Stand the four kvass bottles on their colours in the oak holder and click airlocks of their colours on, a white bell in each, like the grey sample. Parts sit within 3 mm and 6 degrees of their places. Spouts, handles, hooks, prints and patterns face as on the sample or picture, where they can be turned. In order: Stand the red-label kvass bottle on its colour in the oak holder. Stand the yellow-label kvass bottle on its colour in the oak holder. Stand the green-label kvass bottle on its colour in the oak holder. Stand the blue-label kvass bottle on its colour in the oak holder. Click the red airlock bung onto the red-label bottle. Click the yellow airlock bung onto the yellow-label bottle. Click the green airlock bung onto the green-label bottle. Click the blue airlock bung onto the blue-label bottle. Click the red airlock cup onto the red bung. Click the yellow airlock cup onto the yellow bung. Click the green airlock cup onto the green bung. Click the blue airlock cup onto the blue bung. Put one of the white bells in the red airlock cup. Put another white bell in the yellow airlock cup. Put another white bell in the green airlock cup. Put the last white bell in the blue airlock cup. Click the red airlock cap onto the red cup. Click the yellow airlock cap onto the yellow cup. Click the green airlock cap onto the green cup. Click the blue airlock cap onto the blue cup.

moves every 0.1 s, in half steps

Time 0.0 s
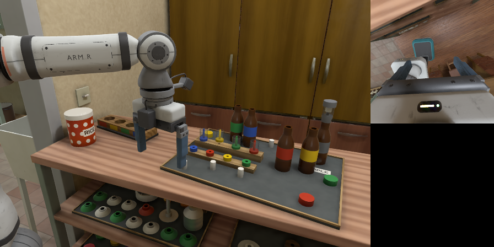C523 R486574375500600500580500439110e397526352

hold
B504500497
B514500489
B526499478
B534499467
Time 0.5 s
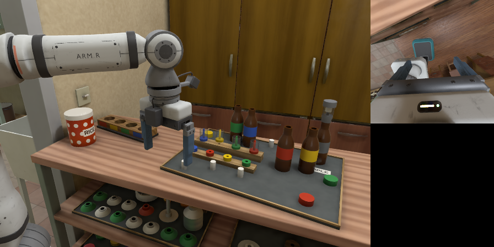C523 R489574377500600500578500438110e401526356

R505502503 B537500463
B534500461
B525499466
B512499476
B506498495
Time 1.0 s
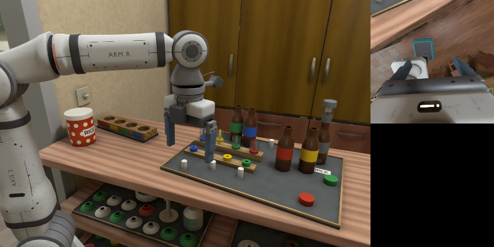C523 R501574382500600499573500432110e411526367

R494498496 B510497518
B519498541
R508504510 B526499566
B530499584
R497498499 B532500599
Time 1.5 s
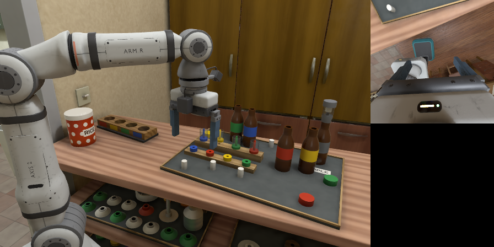C523 R505574400500600500580500440110e416526375

B532502605
R498500507 B529502602
B523501593
B517503575
B509505547
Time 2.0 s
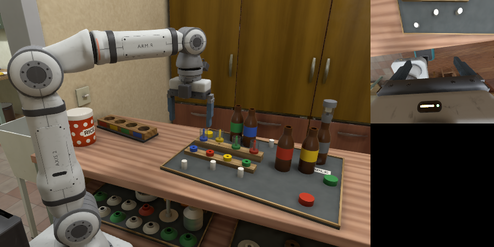C523 R502574430500600500591500459110e421526386

R497500503
hold
R502498493
R501500504
hold
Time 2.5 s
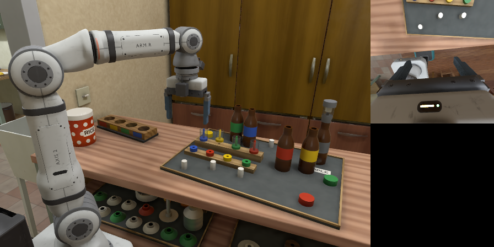C523 R501574432500600500592500461110e421526387

hold
hold
hold
hold
R500500500
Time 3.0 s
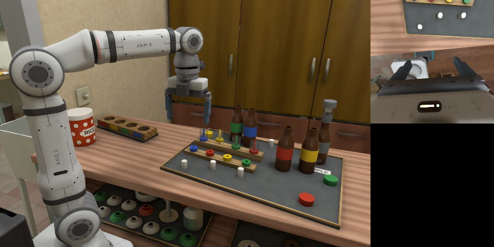C523 R501574432500600500592500461110e422526387

R507500502502500499460 B500500500
R526500508506502498460
R552500517511504496460
R576502521513504496460
R593502526513504494465
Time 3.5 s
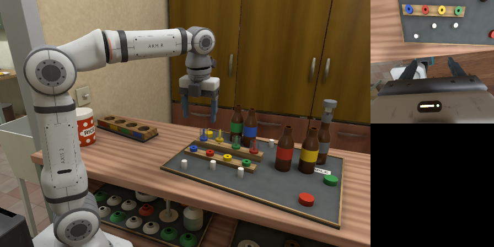C523 R510574435502600506591500459080e427526390

R607502530513504494500
R614502534513506494500
R616502534513506494500
R616502534512504492500
R616500532512504492500
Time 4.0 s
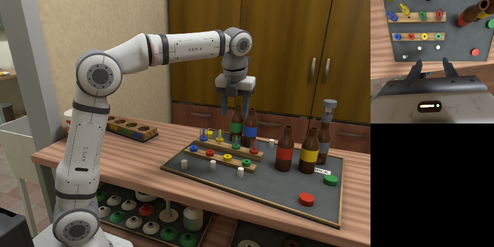C523 R542574444509598518590500455054e450530399

R616500534513504494500
R616502534513504494500
R616504534512504492500
R614504534512506492500
R612506533512506492500
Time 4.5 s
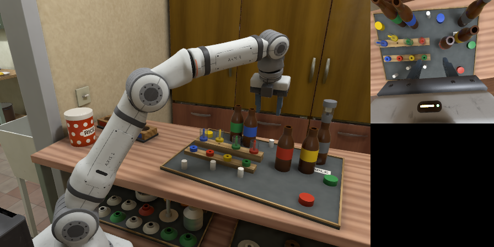C523 R569574452514595526588500452054e477542407

R607514530512504492500
R590524525510504492500
R565534519
R540538512
R519534506502500499500
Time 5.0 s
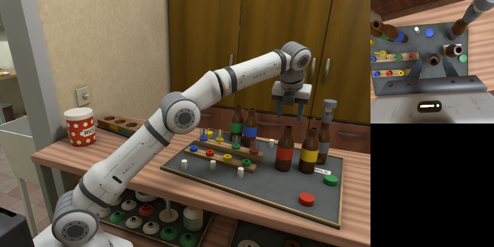C523 R590582458519593532587500450054e496560412

R504522501
R497508499
hold
hold
hold
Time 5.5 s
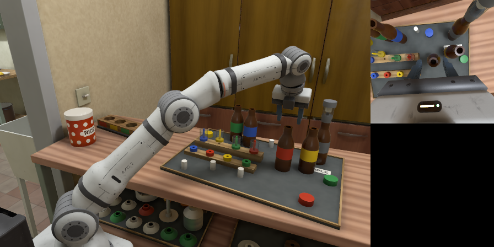C523 R590584458519593532587500450054e495559411

R502516499
R504534499
R504544499
R502542499
R500534500
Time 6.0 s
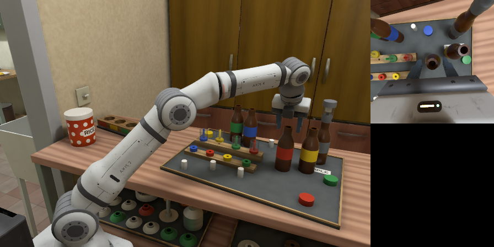C523 R591593457519593533587500450054e493557411

R500524500
hold
hold
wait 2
R500500500500500500460
R500500500500500500460
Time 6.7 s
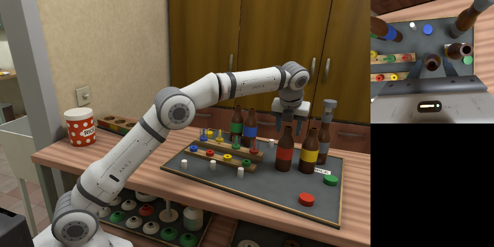C523 R591595458519593532587500450054e493556411

R500500500500500500460
R500500500500500500460
R499500498500500500460
R499500498500500500467
hold
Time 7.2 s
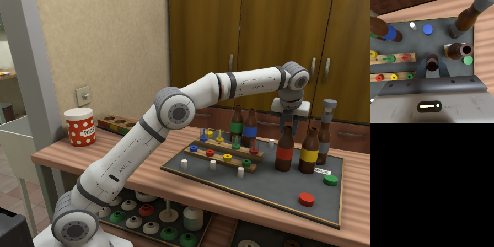C523 R591595458519593533587500450028e493556411

hold
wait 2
R498478501
R496456499
R484428501
R465416503
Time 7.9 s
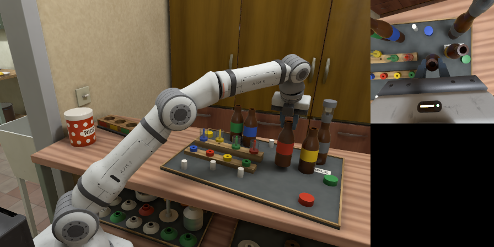C523 R590588458518593532587500450028e493557411

R435418507499496498500
R408434509500492500500
R390456511502490499500
R384476511502488499500
R382490518500488500500
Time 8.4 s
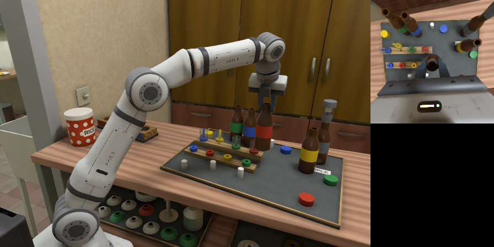C523 R567574460517592534590500456028e473540407

R383494523498490501500
R383494530498490501500
R385494533501488502500
R387494539501488502500
R390496544500490500500
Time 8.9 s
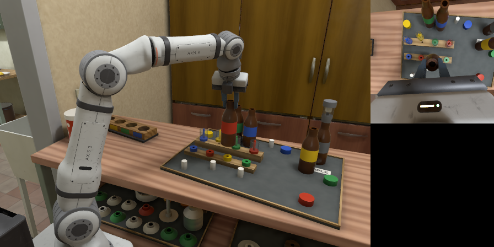C523 R540574467514593535593500464028e449530403

R392496550500490500500
R391496552501490502500
R393496554501488502500
R395496558500488500500
R398496563500490500500
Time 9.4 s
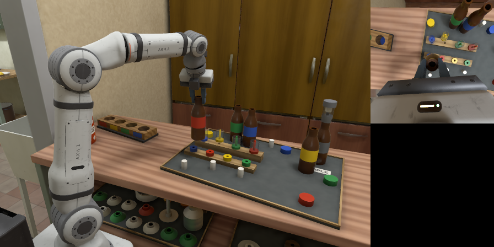C523 R510574482510593536596500474028e436527399

R399496565500490500500
R402498566501488502500
R403496570501488502500
R403496572500490500500
R404496573500490500500
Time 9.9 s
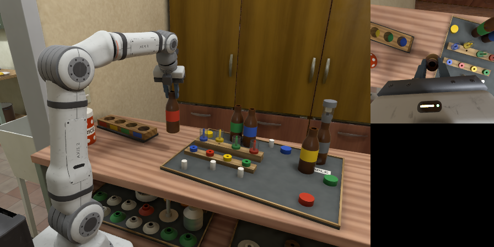C523 R484574499507593536598500482028e432527400

R404496573503490501500
R407496575501488502500
R409496576500488500500
R410498578500490500500
R409498576502490499500
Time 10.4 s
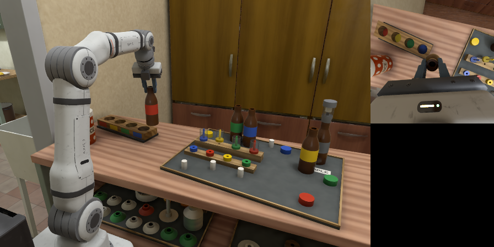C523 R460574518503593537600500492028e431528409

R407498577501488502500
R409496576501488502500
R410498578500490500500
R409498576502490499500
R407498575502490499500
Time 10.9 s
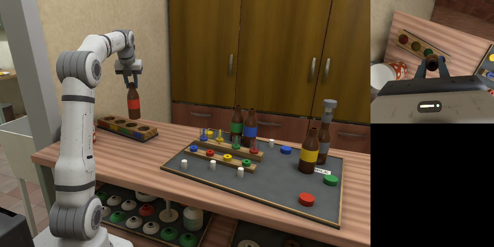C523 R437573538500593537600500501028e428533426

R408498574501490502500
R408498574501488502500
R406498573500488500500
R405500569502490499500
R409508563502490499500
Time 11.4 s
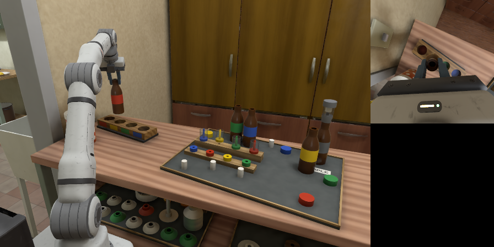C523 R413573557496593537599500511028e421545447

R421518555503490501500
R442530542
R461536528
R479532513500498500500
R492524502
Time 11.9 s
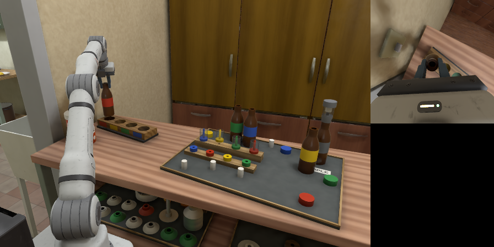C523 R399581568494593537599500515028e415555458

R501512497500500500500
hold
hold
hold
R500502500
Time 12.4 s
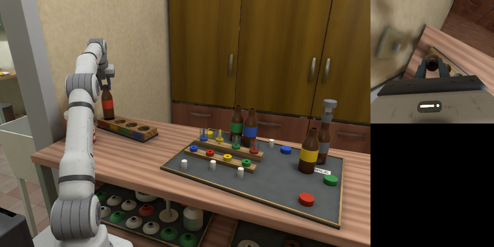C523 R399583568494593537599500515028e415554458

R500506500
R499512498
R499518498
R501524497
R501528497
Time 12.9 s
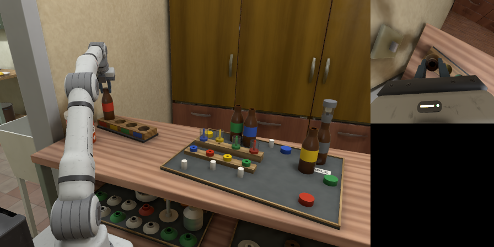C523 R399587568494593537599500515028e415553456

R501528497
R499526498
R499520498
R499512498
R499504498
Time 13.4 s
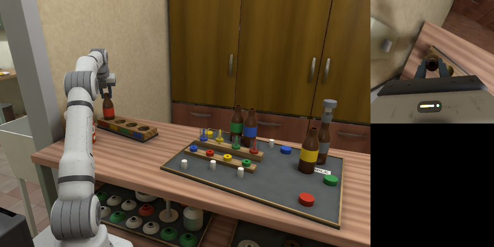C523 R399594568494593537599500516028e415552455

hold
R500502500
hold
R500498500
hold
hold
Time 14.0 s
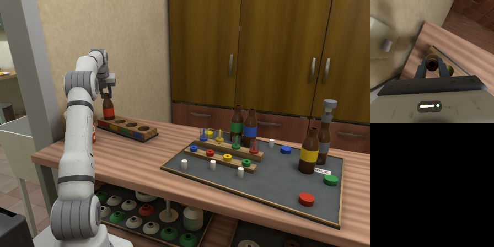C523 R399594568494593537599500515028e415552455

hold
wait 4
R499498498500500500526
hold
hold
R500500500
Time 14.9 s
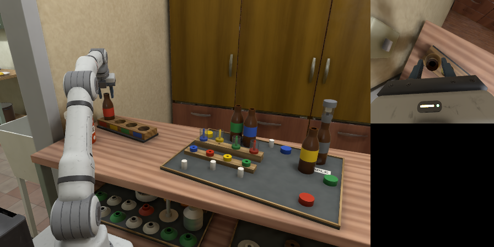C523 R399594568494593537599500515051e415552455

hold
hold
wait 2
R500482500
R504460499
R513436494
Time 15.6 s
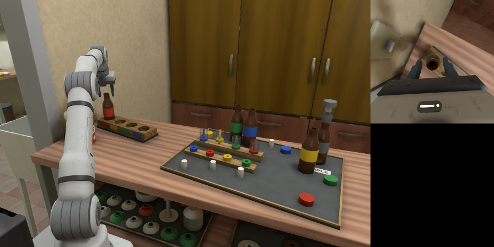C523 R399590568494593537599500515054e415552456

R529426484500502500500
R558434471500508500500
R584452456503516501500
R602472446503520501500
R607486442502520499500
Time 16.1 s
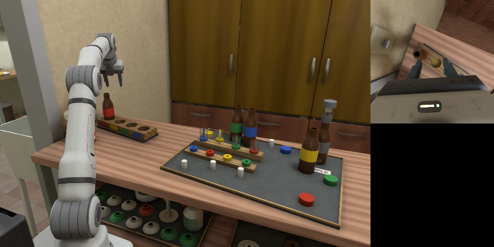C523 R415576559497592539600501506054e422545447

R608496444502520499500
R607500446502520499500
R608498444502520499500
R606498444502520499500
R606498444502520499500
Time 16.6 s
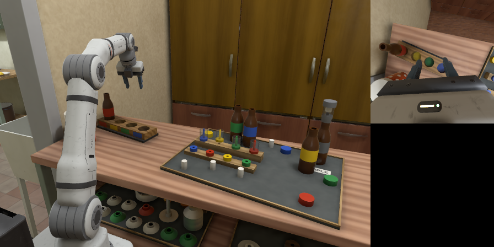C523 R443576545504591541599501489054e430535430

R608498444501520497500
R607498442501520497500
R607498442502522499500
R608498444502522499500
R608498444501520497500
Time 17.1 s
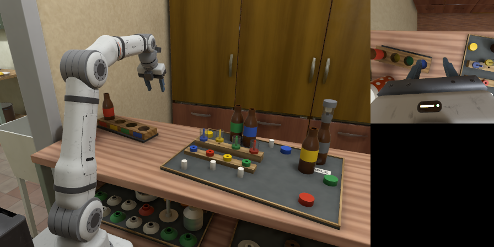C523 R470576530512590541596501470054e435531419

R606500444501520497500
R606498444504520499500
R607498442502520499500
R607498442501522497500
R608498444501522497500
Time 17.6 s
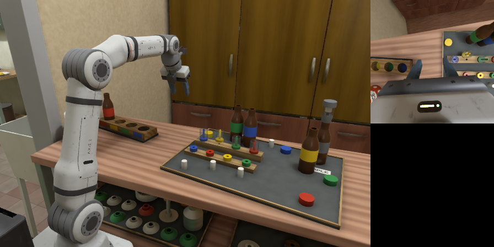C523 R498576516520589540589501454054e439530413

R608498444501520497500
R607500442501520497500
R607500442501520497500
R607500442501520497500
R607500442501520497500
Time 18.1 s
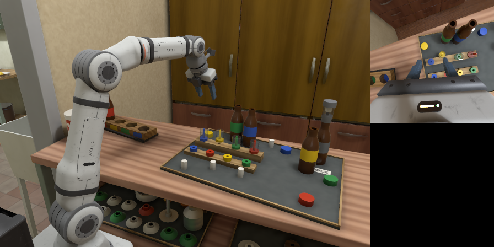C523 R525575501528589537579500439054e446531412

R607498442503522497500
R605498442501522497500
R605498442501520497500
R607502442501520497500
R609500441501520497500
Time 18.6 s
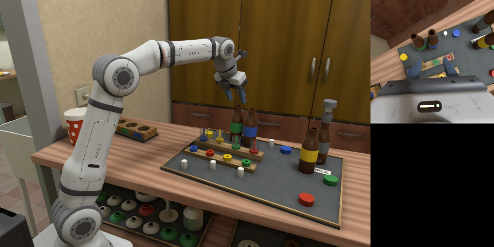C523 R553575486536587533567500426054e458535413

R607498442501522497500
R605498442501522497500
R605500442501520497500
R607500442501520496500
R607500440501520496500
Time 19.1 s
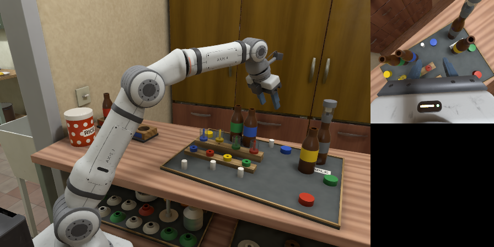C523 R580575471543586526552500415054e475543414

R607502440501520496500
R605504441501520497500
R600512444501520497500
R588520452501520497500
R566530464
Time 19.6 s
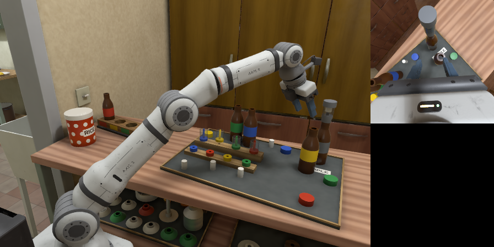C523 R606577457548585519536500407054e497562415

R544538475
R523536488499502498500
R507526496
R500512500
hold
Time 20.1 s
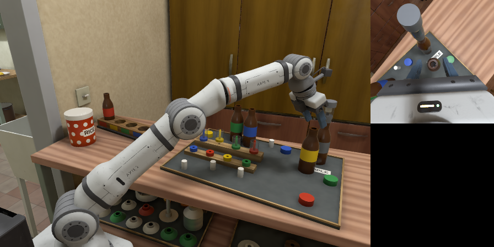C523 R612585453550585518534500406054e500565414

hold
hold
R498498501
hold
hold
R498498501
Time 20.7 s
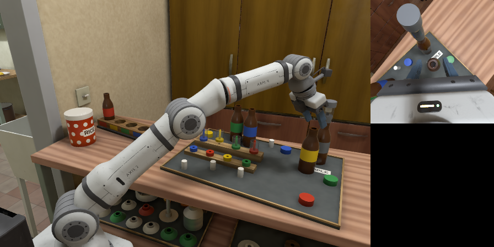C523 R612585453550585518534500406054e500565414

hold
hold
hold
R501516497
R503530497
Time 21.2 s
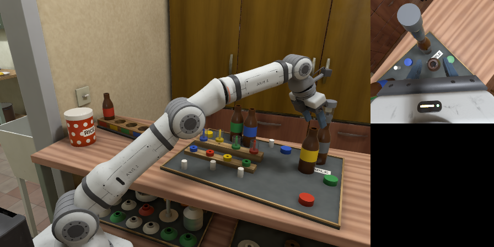C523 R612586453550585518534500406054e499564414

R503538497
R502540499
R500532500
R498520501
hold
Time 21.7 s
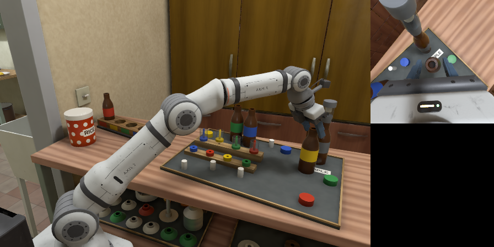C523 R612594453550585518534500406054e497561413

hold
R500500500
hold
R499500498500500500460
R500498500500500500460
R500498500500500500460
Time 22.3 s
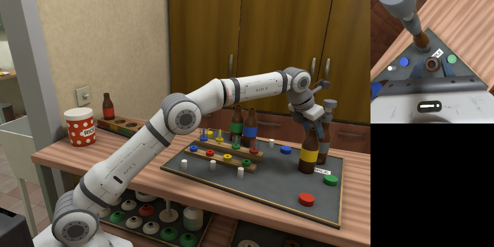C523 R612594453550585518534500406041e497561413

R500500500500500500460
R500500500500500500463
hold
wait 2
R499500498
hold
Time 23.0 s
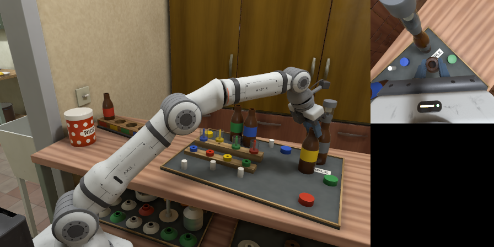C523 R612594453550585518534500406028e497561413

hold
hold
R500500500
hold
hold
R502502499
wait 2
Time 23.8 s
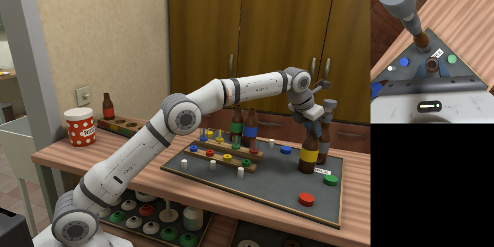C523 R612594453550585518534500406028e497561413

R500480500
R496458499
R477434501
R454426502502498499500
R423432504501492497500
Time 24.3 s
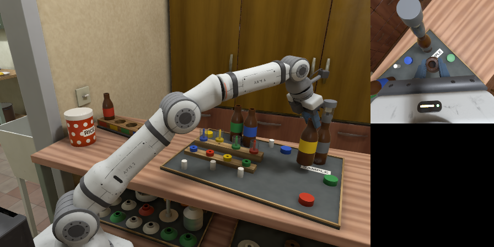C523 R608584453549585518534500406028e495559413

R401450505499484498500
R385468508500480500500
R382480511501480502500
R385492516501480502500
R385494523500480500500
